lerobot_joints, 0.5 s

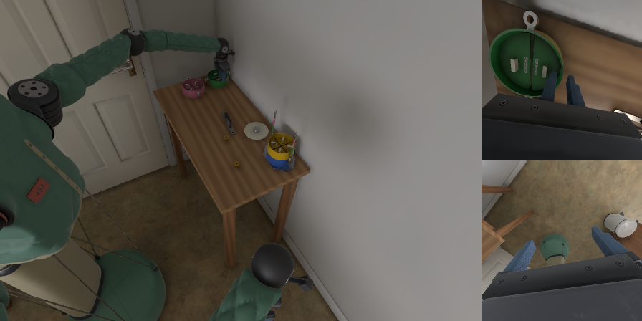R joints 81 55 -75 106 -93 98 -130, 760 -307 326, 0 0 -100, 0 -100 0, 110. L joints 72 72 -95 46 102 -70 0, 675 997 67, 0 0 -100, 46 -89 1, 20. Torso joints 824. Base. Camera 672 -508 1129, 5 63 -78, 100 -6 2
{"right_j1.pos": 80.8, "right_j2.pos": 55.3, "right_j3.pos": -75.2, "right_j4.pos": 106.5, "right_j5.pos": -93.2, "right_j6.pos": 98.1, "right_j7.pos": -129.8, "right_grip.pos": 100, "left_j1.pos": 71.5, "left_j2.pos": 71.8, "left_j3.pos": -94.6, "left_j4.pos": 46.1, "left_j5.pos": 102.1, "left_j6.pos": -69.6, "left_j7.pos": -0.3, "left_grip.pos": 18, "t1.pos": 823.5, "forward.pos": 0.0, "left.pos": 0.0, "turn_left.pos": 0.0}

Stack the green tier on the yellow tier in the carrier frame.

{"right_j1.pos": 80.8, "right_j2.pos": 55.3, "right_j3.pos": -75.2, "right_j4.pos": 106.5, "right_j5.pos": -93.2, "right_j6.pos": 98.1, "right_j7.pos": -129.8, "right_grip.pos": 100, "left_j1.pos": 69.1, "left_j2.pos": 70.7, "left_j3.pos": -94.0, "left_j4.pos": 44.6, "left_j5.pos": 103.0, "left_j6.pos": -68.0, "left_j7.pos": -1.1, "left_grip.pos": 18, "t1.pos": 823.6, "forward.pos": 0.0, "left.pos": 0.0, "turn_left.pos": 0.0}
